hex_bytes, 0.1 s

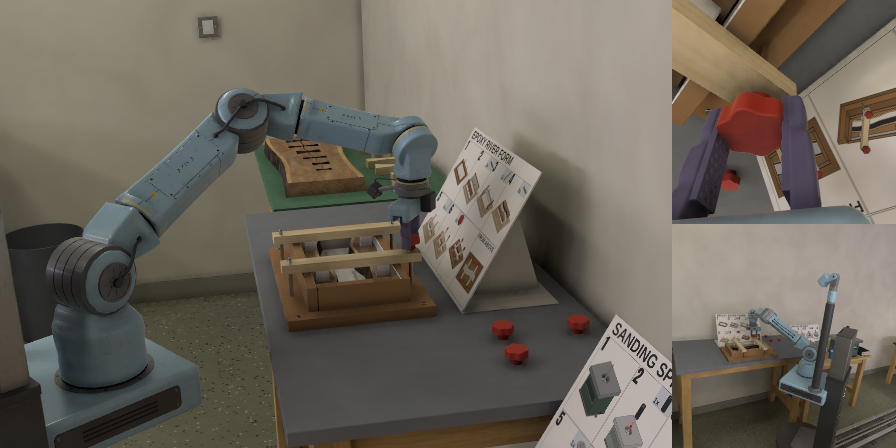R 127 577 1679, 0 100 0, 44 0 90, 33. Base. Camera 693, -1 31 95, 100 5 0

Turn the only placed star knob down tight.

7EE7F1809805801900FFF800800800
